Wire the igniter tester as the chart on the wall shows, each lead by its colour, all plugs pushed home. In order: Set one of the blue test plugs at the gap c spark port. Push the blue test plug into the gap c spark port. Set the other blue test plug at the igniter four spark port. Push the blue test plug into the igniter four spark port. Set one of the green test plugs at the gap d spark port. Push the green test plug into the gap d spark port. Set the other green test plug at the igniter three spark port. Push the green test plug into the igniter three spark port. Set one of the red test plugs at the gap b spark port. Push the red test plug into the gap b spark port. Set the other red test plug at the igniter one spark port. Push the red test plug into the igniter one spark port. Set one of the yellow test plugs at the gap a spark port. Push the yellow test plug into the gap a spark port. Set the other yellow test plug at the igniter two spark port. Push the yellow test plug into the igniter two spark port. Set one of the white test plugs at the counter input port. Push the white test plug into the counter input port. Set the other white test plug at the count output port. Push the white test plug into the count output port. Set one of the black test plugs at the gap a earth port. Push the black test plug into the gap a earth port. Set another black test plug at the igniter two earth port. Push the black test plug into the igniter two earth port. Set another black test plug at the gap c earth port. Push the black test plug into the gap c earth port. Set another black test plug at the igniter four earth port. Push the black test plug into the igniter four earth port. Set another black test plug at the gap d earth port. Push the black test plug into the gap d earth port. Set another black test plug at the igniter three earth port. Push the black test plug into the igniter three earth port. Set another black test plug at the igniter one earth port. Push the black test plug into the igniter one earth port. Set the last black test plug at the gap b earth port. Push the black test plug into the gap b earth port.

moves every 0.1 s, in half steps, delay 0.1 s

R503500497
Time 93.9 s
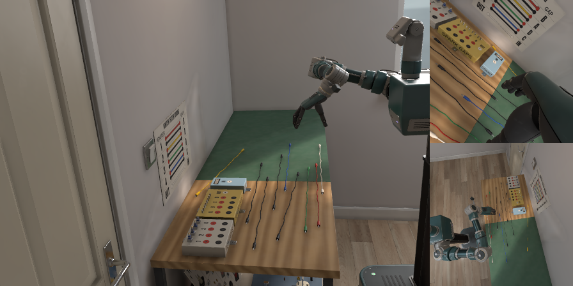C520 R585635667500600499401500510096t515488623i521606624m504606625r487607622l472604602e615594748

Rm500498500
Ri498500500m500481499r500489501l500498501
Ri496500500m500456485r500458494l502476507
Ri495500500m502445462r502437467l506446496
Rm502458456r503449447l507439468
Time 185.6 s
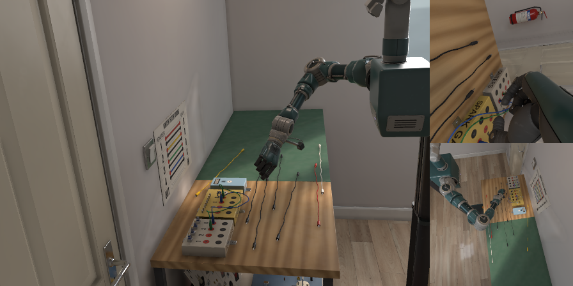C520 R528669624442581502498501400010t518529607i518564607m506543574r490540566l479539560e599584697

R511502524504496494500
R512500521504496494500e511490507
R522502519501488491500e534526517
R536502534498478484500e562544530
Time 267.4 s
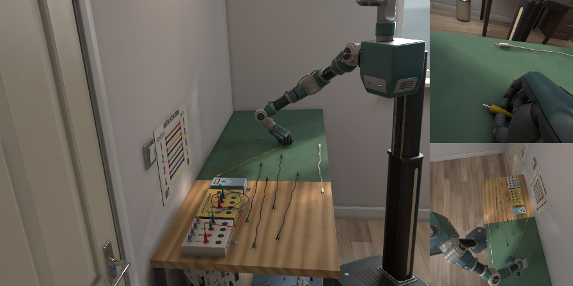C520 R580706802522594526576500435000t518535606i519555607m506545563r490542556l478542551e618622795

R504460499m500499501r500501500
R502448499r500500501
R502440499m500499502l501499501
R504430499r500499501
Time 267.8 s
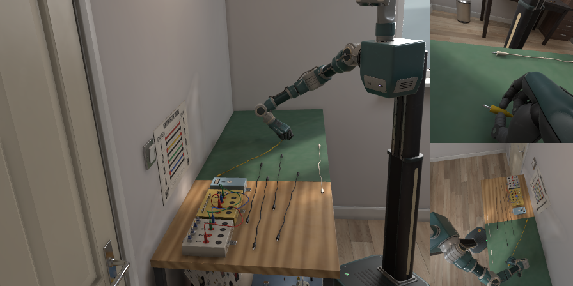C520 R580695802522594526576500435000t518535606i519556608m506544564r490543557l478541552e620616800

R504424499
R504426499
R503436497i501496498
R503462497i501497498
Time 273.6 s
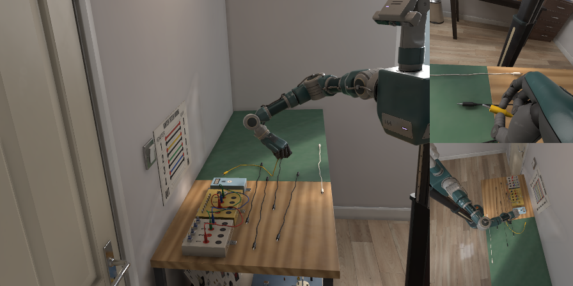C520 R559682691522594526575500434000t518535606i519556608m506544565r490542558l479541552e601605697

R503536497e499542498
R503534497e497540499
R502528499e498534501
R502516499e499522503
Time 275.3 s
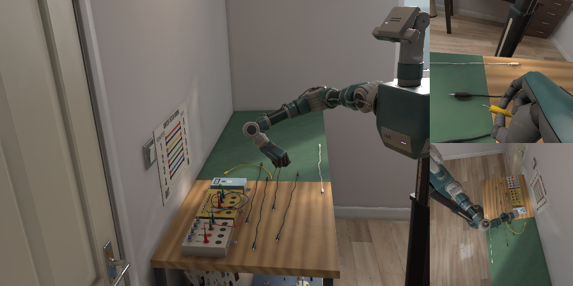C520 R555688685519596520571501430000t518535606i519556608m506544565r490542558l479541552e601617697

R457480435482526522500t501503499
R460480438481526522500t501504499i500496498r500500499
R462482444481526524500t501505498i500495497m500500499r500501499
R463484446484526525500m500501499r500501498l500501499
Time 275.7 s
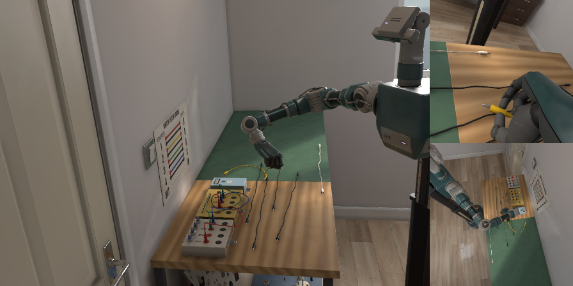C520 R545684672507600505557501418000t518535606i519556608m506544565r490542558l479541552e602617697

R465484447486528526500t501506497i501494497e525520504
R466486449486528526500t501505497i501495497m500501499
R467486451486526526500t501504498
R467486451489526528500t501502499i501497498
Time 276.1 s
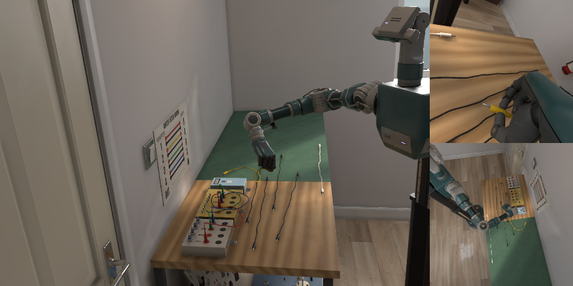C520 R535681660486599495538501407000t519535606i519555608m506545563r490543556l478542551e608622697

R467486452492526529500m500499501
R468486454492526529500t500504499
R468486454492526529500t500503499i500497499
R468488454493528528500r500500501l500499501
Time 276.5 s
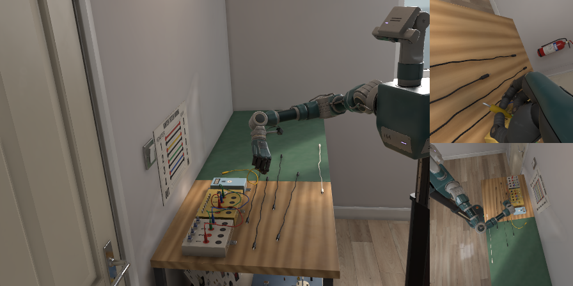C520 R527678650465594494520501402000t519535606i519556608m506544564r490543556l478542551e614630696

R468490454496528529500t500504498i500496498
R465490453499526530500i501495497m500500499r499500500
R465490453500526530500t500505498l500501499e511518494
R465490453500526530500t500506497i501494496m500501499r500500499
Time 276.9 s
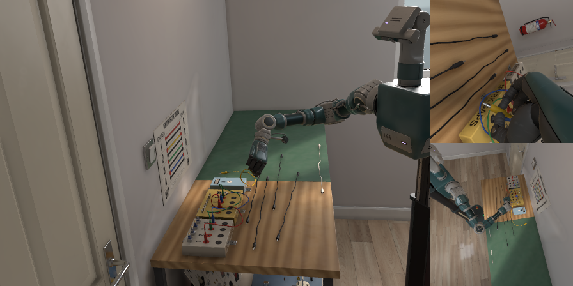C520 R519677642449586500502501400000t519535606i519555608m506544564r490543557l478541552e617635695

R466490455500526530500t500507497i501493496
R465490453502526529500t501507497
R465490451505526530500t501508497
R462492450507526530500e490580446
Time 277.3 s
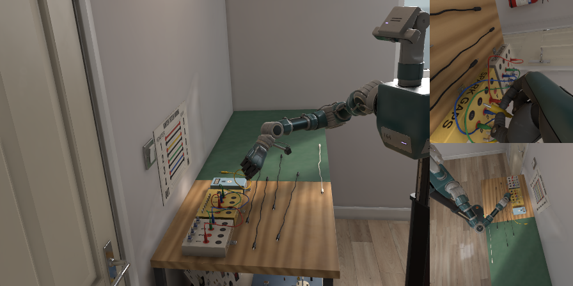C520 R511674634433574512483501401000t519535606i519555608m506545563r490543556l478542551e615641691

R460492451507526530500i502492496e491600424
R456492450509526529500t500506497i501493496
R454494451510528528500t501507497i502492496
R450498451510528528500
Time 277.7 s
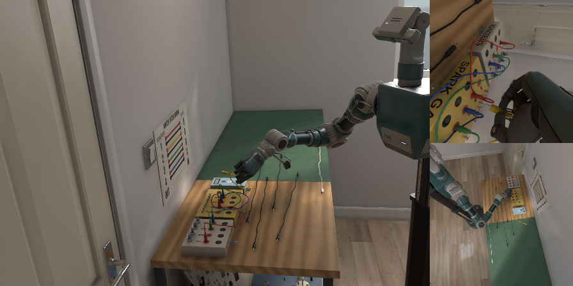C520 R500672623423556532462501408000t519536606i519555608m506545563r490543556l478542551e612662672

R445502450510528528500
R441508451512526527500
R443514455514524525500
R449522461511520519500
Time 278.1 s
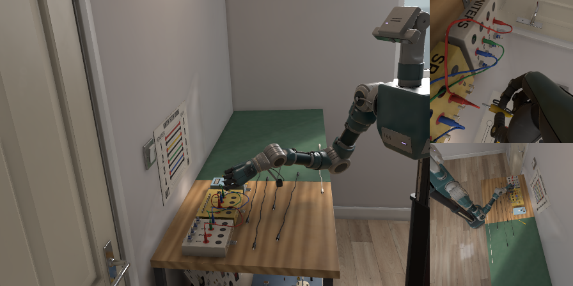C520 R487672614422538550445498416000t519535606i520555608m506545563r490543556l478542551e608676646

R464532471507514514500
R479536484
R492532495501502504500
R500522500t500504498i499495497r500501499
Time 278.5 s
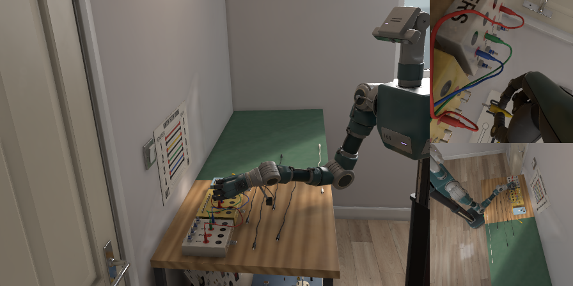C520 R481679610424531556440497420000t519535606i520555608m506545563r490543556l478542551e607679633

R504514499t500503499i499496498
Rm500499501r500500501l501499501
hold
Rm500499502
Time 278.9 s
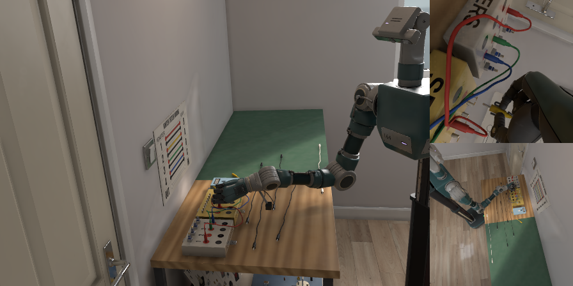C520 R481681610424531556440497420000t519535607i519555608m506544564r490543557l478541552e608679632

hold
hold
R501498502
hold
hold
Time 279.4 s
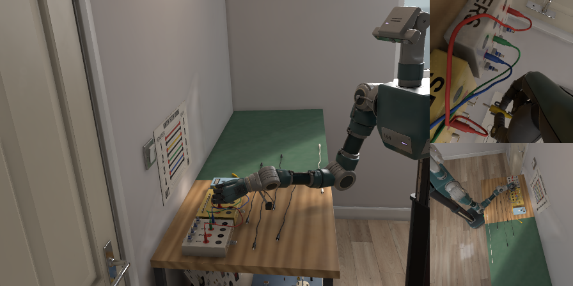C520 R481681611424531556440497420000t519535607i519555608m506544565r490543557l478541552e607679633

hold
R503510497506500498500
R503522497509500497500
R503528497
R503526497
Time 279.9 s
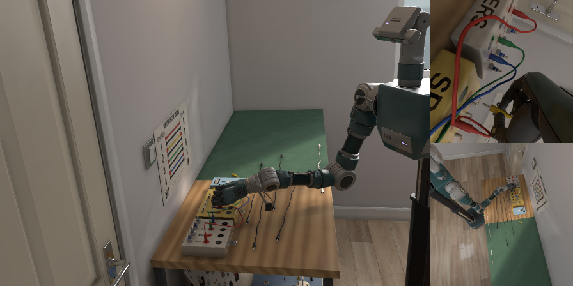C520 R481684610424530558440501420000t519535607i519555608m506544565r490543557l478541552e608679632

R504522499
R504516499
R502510499
R502508499
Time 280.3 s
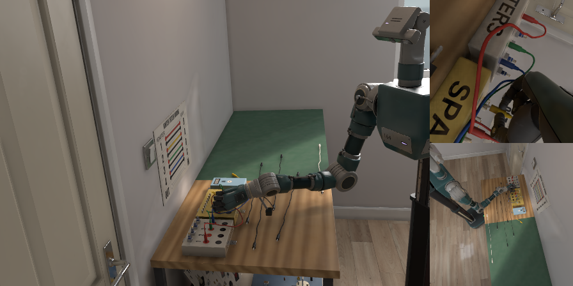C520 R481688610424530558440501420000t519535607i519555608m506544565r490543557l478541552e609680630

hold
hold
hold
Rt499506497i501493497r500499501l500500501
R502500499t500509495i502491495r499500500
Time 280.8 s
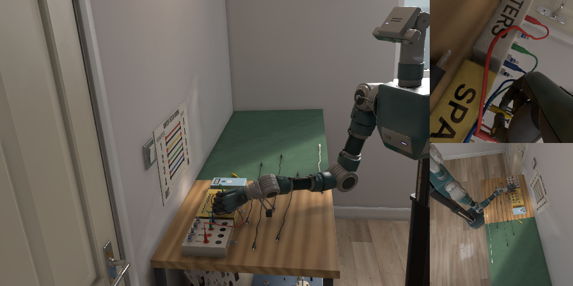C520 R481689610424530558440501420000t519535607i519555608m506544565r490543557l478541552e609680630

R504502499m500501499l500501499
R504506499r500501498
R504508499t501510495i502490494m500501498
R503510501t501512494i502488493
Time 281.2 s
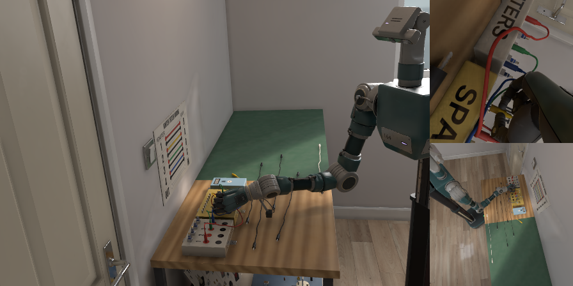C520 R481690610424530557440501420000t518535606i521555609m506545564r490543556l478542551e609680630

R503510501t501514493i500486491
R504508500t502515492i498484489
Rt503517490i503483488
R502502499t504519489i504481487
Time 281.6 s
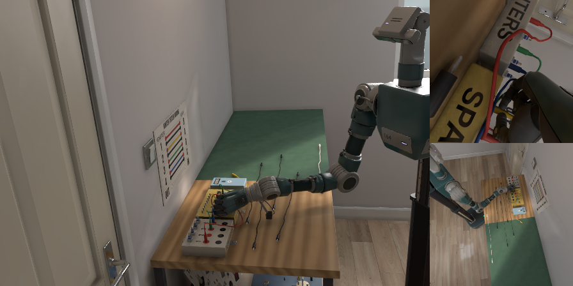C520 R481691610424530558440501420000t516536606i519555609m506545563r490543556l478542551e610680629

hold
hold
R502498499
R502496499t504514492i503487490m500499502r500499502l500499501
R502494499t503505497i501497496m500498507r500496504l501499502
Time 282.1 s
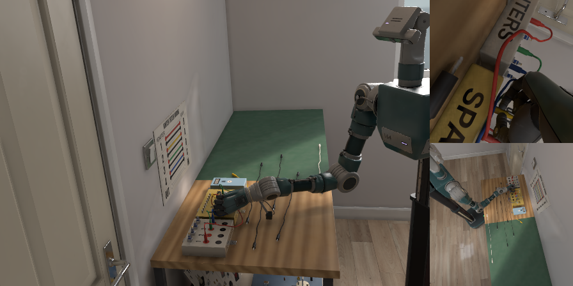C520 R481691610424530558440501420000t516536606i519555609m506545563r490543556l478542551e609680629

Rt502498500i500505499m500498509r500498508l501498507
R502488499497500499500t501497500i499506499m500500505r500499507
R503482501494500496500t501496501i499506500m500500502r500500505l500499505
R501478502492500496500i499504500m500500502
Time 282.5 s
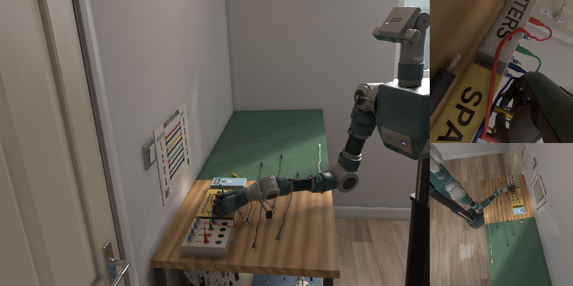C520 R481690611424532557440501420002t517534606i518560608m506543571r490540564l479540558e608679631

R500480500492500496500t500499500i499503500m500500502r500500502l500500501
R502486499495500498500m500500502r500500501l500500501
R502494499t500501500m500500502
Ri500499500m500500502
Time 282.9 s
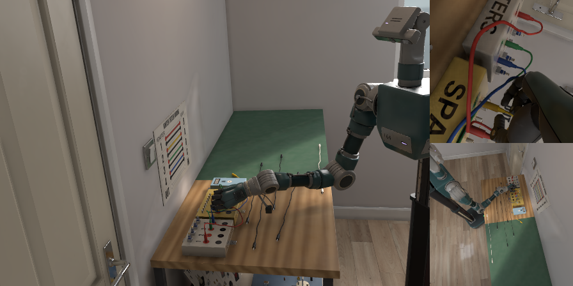C520 R481687611425536556440499420005t518533606i518563608m506543573r490540566l478539559e607679633

Rt500502500i500498500
Rt500504500i501495500
Ri501495500
Ri501495500
Ri500495500
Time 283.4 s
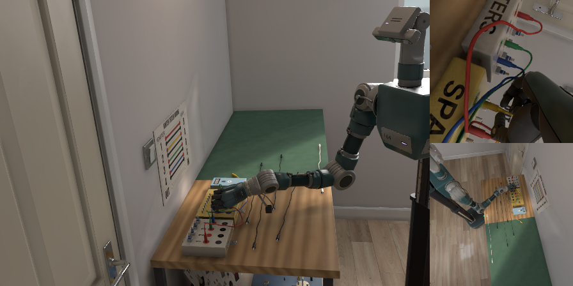C520 R481687611425536556440499420000t518536606i519559608m506543574r490540566l478539559e607679633

Ri500495500
Rt500501500i500499500
Rt500504497i501495497m500500499r500500499l501500499
Rt501511492i502489492m500500497r500500497l501500497
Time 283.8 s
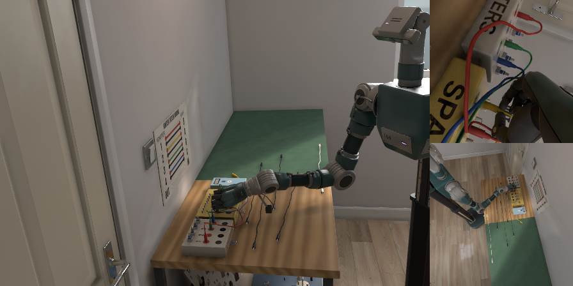C520 R481687611425536556440499420000t518537607i519555608m506543574r490540566l478539559e607679633

Rt502516489i503484489
Rt502516490i503483489m500500497r500500497
Rm500500497r500500497l500500498
Rt502514492i502485491m500500497r500500497l500500498
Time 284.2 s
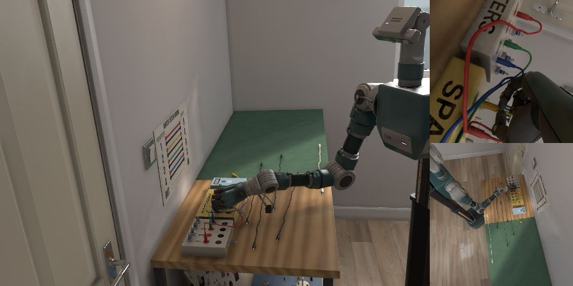C520 R481687611425536556440498420000t517538605i519553607m507543570r490540562l479539556e607679633

Rt501511495i502489494m500500497r500500497l501501498
Rt501507497i501492496m500500497r500500497l501501498
Rm500500497l500501498
R504504499t501508496i502491495m500500497r500501497l500500498
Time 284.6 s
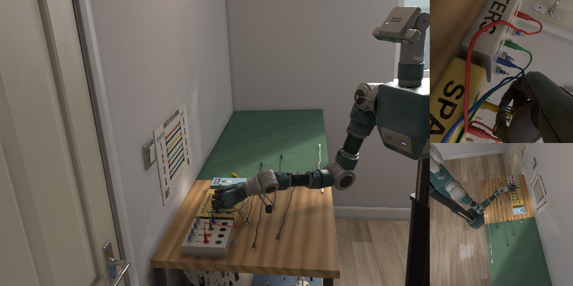C520 R481687611425536556440499420000t517538606i519553608m507543566r491540559l479541553e607679633

R504510499m500500497l500500498
R504514500t502510495i502490494m500501498l500501498
R503518503t502512494i502488493r499501499
R503520503t502514492i502486491m500501499
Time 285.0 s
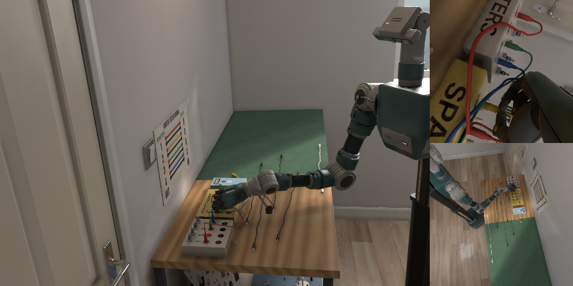C520 R481688611425536556440498420000t517538606i520553608m507544564r491541557l479541551e608679632

R503520503t502515491i502485490m500501499r499502499
R505524502t503517489i503483488
R505528502t503518489
hold
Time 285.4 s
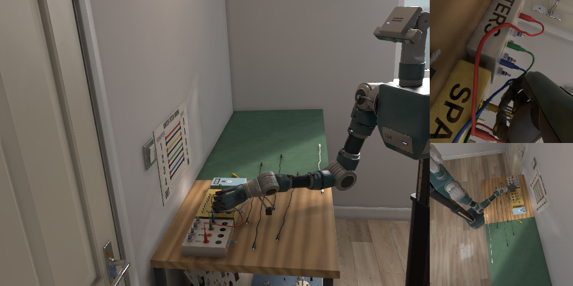C520 R481688611424535555440497420000t517539606i519553608m507545563r490543556l478542551e608679632

R503528503
R503528503
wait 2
R503522503t503511493i503489492m500500502r500499502l500499501
R503514503t501500498i500501498m500499504r500498506l501498506
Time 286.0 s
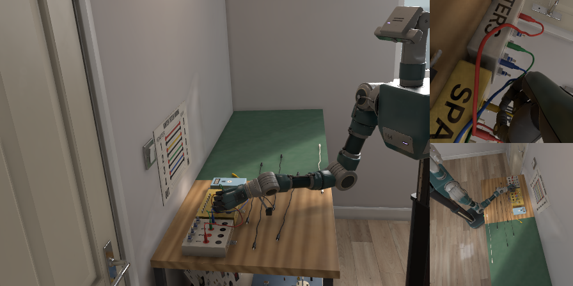C520 R481688611424535555440497420000t517539606i519554608m507545563r490542556l478541551e608679632

R503510501t501492502i499510500m500499509l501498505
R504504499t501490501i499511500m500499506l500499504
R511488494t501490502i499510501r500500502
R519470487t500495500i499504500m499500504r500500502l500500502
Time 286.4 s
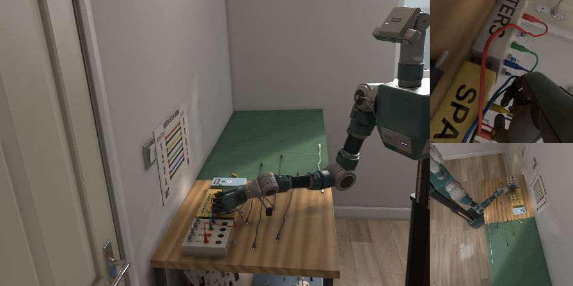C520 R482688611425536556440499420011t518529607i518566608m507544570r490541562l478539556e608679633

R527458481t500499500r500500502
R528448479500502500500i500499500m500500503r500500502l501500502
R529442481496514495500t500501500r500500502e495500481
R529440487490526491500l500500502e482498475
